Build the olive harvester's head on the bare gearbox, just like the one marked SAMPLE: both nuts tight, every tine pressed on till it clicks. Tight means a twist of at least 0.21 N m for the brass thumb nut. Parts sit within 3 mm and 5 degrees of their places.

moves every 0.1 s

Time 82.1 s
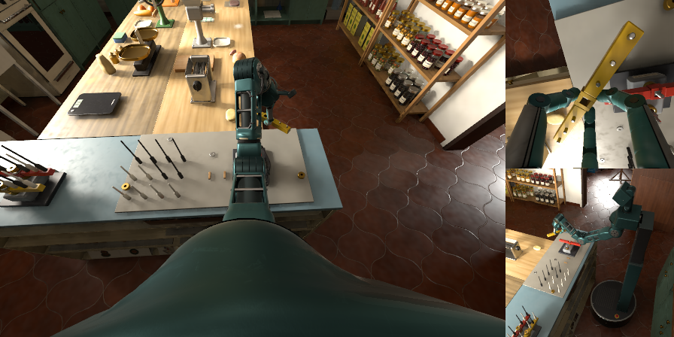C559 R513627385506600508436510423026t500474652i517510650m484509650e500610316

R495500474500509500500i489487492m511487492
R497500483499505500500i489487493m511487493
R499499493499502500500i489487493m511487493
R500499498i490487493m510487493
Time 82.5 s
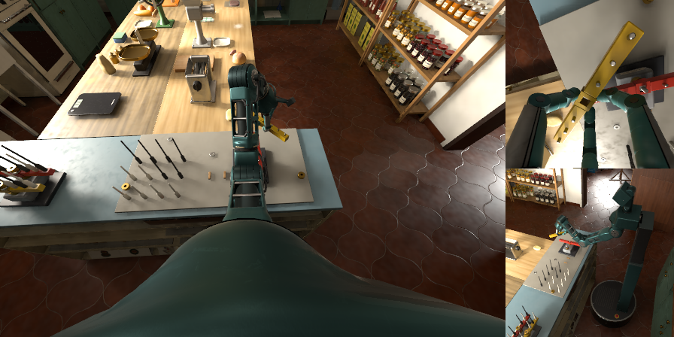C559 R512627379506599508431510428026t500474652i517510650m484510651e498615312

Rt500520491i490487493m510487493
Ri490487493m510487493
R500500500i491487493m509488493
Ri491487493m509487493
Ri491487493m509487493e500498498
Ri490487493m510487493e500496497
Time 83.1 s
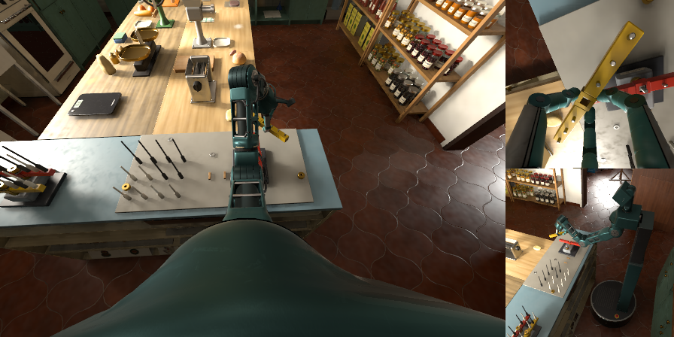C559 R512628379506600508431510428026t500474652i517510650m483510651e498616312

Ri490486493m510487493e500495496
Ri490486493m510487493e500495496
Ri490486493m510487493e500494495
R500500500i490486493m509487493e500493494
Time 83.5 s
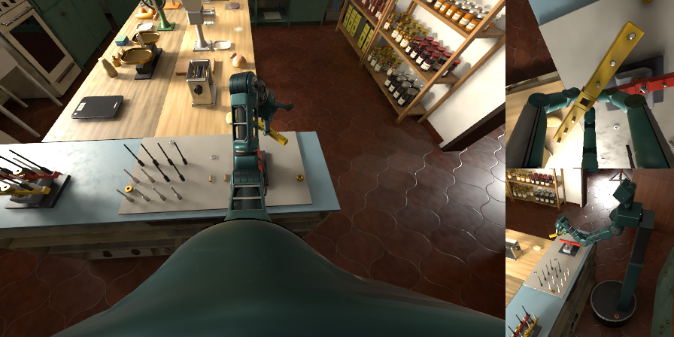C559 R512633379506600508431510428026t500474652i517510650m483510651e498618310

Ri491486493m509487493e500492494
Ri491486493m509487493e500492493
R500500500i491486493m509487493e500490493
Ri491486493m509487493e500489492
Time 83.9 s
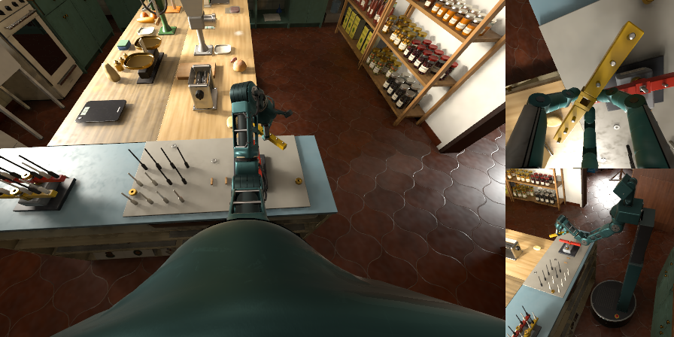C559 R512640379506600508431510428026t500474652i517510650m483510651e498621308

Ri491486493m509487493e500488492
Ri491486493m509487493e500487492
Rt500521490i491486493m509486493e500487492
Ri491486493m509486493e500487492
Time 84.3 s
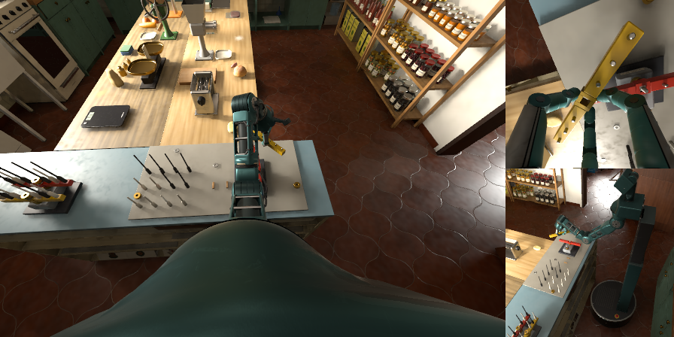C559 R512648379506600507432509428026t500474652i517510650m483510651e499624304

Ri491486493m509486493e500487493
Ri490486493m509486493e500486493
Ri490485492m510486493e500485493
Rt500522490i490485492m510486493e500484493
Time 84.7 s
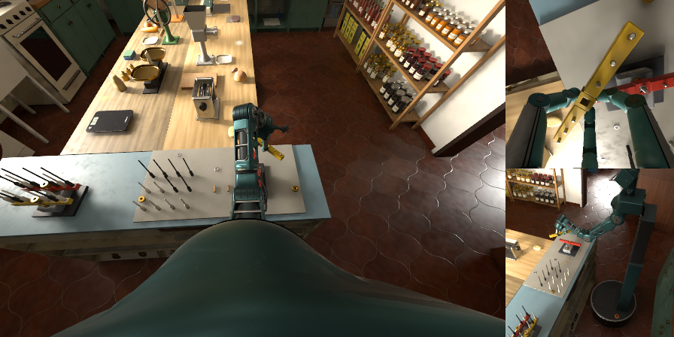C559 R512658379506600507431509428026t500475652i517510650m483510651e499628301

Ri490485492m509486493e500484494
Ri490485493m509486493e500484494
Rt500521490i491485493m509486493e500484495
Ri491485493m509486493e500483495
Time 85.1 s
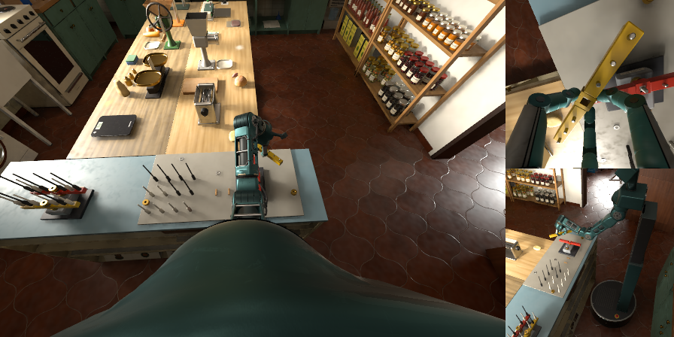C559 R512667379506600507431509428026t500475652i517510650m483510651e499630299

Ri491485493m509486493e500482495
Ri491485493m509486493e500482496
Ri491485493m509486493e500485497
R500499500i491485493m509486493e500489498
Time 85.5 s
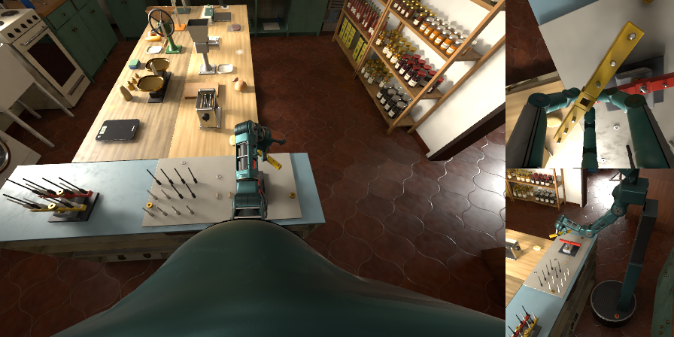C559 R512676379506600507431509428026t500475652i517510650m483510651e499630297

R500498500i491485493m509486493e500491499
Ri491485493m509486493e500492499
Ri491485493m508486493
Ri491485493m508485493e500496500
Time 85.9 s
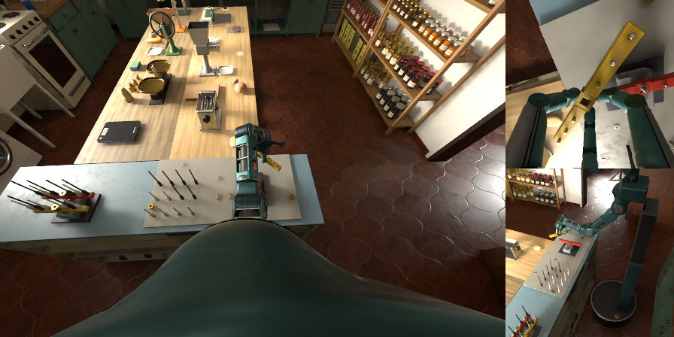C559 R512678379506600508431510428026t500475652i517510650m483510651e499630297

Ri491485493m508485493
Rt500522490i491485493m509485493
Ri491484493m509485493
Ri491484492m509485493
Ri491484493m508485494
Ri491485493m508485494
R497499496500502500500i492485493m508485494
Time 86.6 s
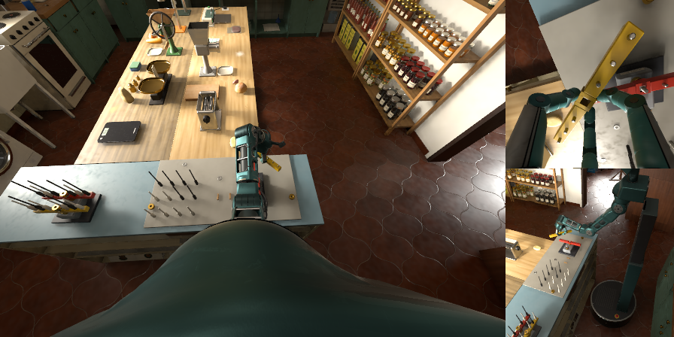C559 R512679379506600508431510428026t500475652i517510650m483510651e499630296

R490499489500507500500t500521490i492485493m508485493
R482499481500513500500i492485493m508485493
R476499474500520499500i492485493m508486493
R473500470500526499500i492485493m508485493
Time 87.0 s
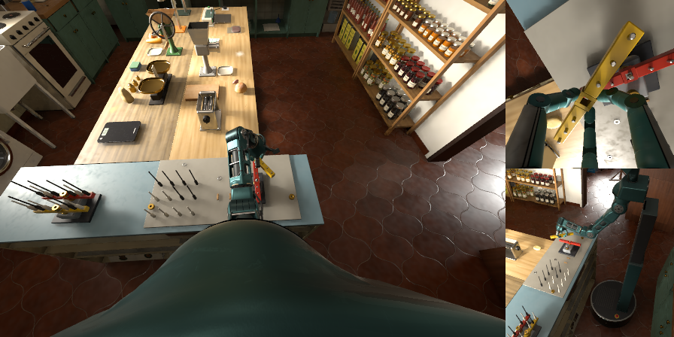C559 R505679372507600507419510442026t500475652i517510650m483510651e495633293

R472500469500530500500t500522490i491485493m508485493
R472500470500529500500i491484493m509485493
R473502470499526500500i491484493m509485493
R478504475499521500500i491484492m509485493
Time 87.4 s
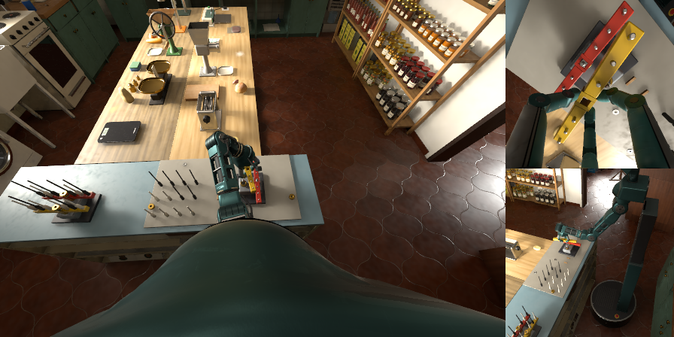C559 R493679358510599504403510479026t500475652i517510650m483510651e488634290

R485507483499513500500i491484492m508485493
R492509491499506500500i491484493m508485493
R497507496i491485493m508485493
R499503499i491484493m508485493
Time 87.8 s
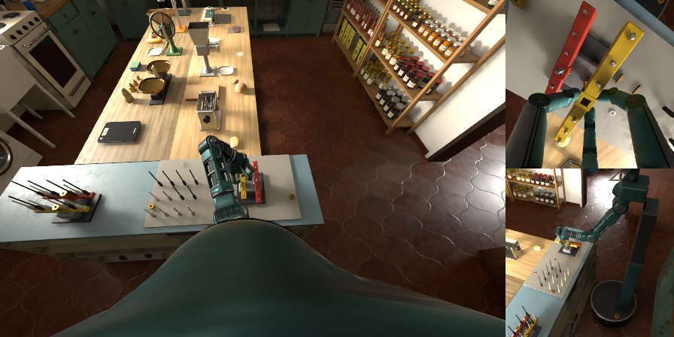C559 R489683354510599502401511492026t500475652i517510650m483510651e486634289

Ri491484493m508485493
Ri491484493m508485493
Ri491484493m508485494
Ri491485493m508485494
R501500500500500501500i491485493m508485494
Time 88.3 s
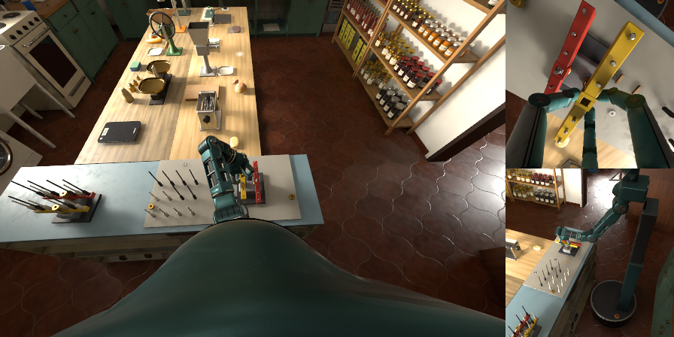C559 R489683354510599502401510491026t500475652i517510650m483510651e486634289

R502502499500500502500i492485493m508485493
R502505498500500502500i492485493m508485493
R501508498t500521490i492485493m508485493
R500511499500500501500i492485493m508485493
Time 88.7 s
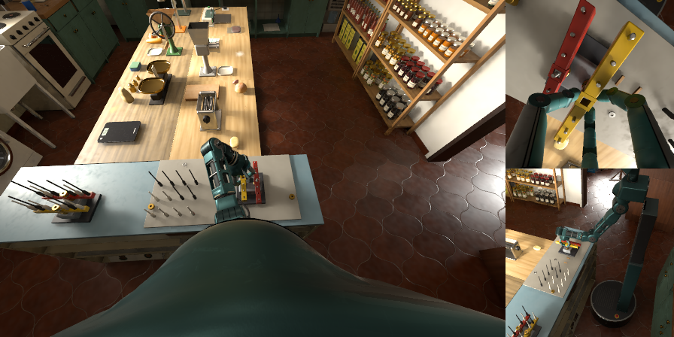C559 R489686353508600502401508491026t500475652i517510650m483510651e487635288

R499513500t500522490i492485493m508485493
R500513500i491484493m508485493
R500511500i491484493m509485493
R500509500i491484493m508485493
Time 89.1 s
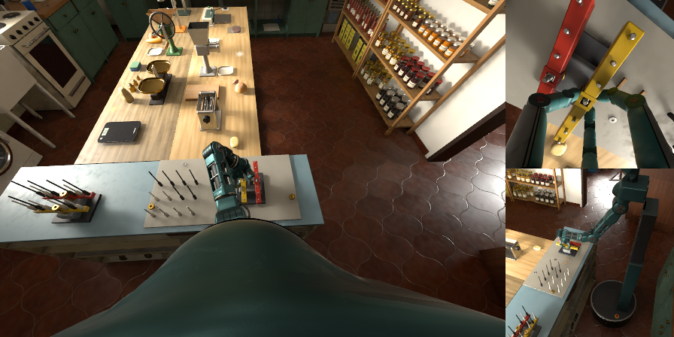C559 R489691353507600502401507492026t500475652i517510650m483510651e488635288

R500507500i491484493m508485493
R500504500i491485493m508485493
Ri492485493m508485493
Ri492485493m508485493
Ri492485493m508485493
Ri491485493m508485493
R500500500t500512495i494493497m505493497
Rt500501500i499499500m501499500
